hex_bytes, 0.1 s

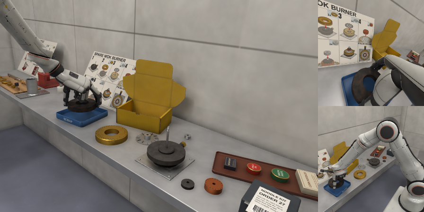R -351 409 1045, -2 96 27, 99 -2 16, 127, tips 21 -7 177, 34 141 178, 9 141 178, -14 61 79, -31 60 72. Camera 1285, 3 36 93, 100 -7 0

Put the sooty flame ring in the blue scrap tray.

8008008008008008002D1800800800800800800800800800800800800800800800
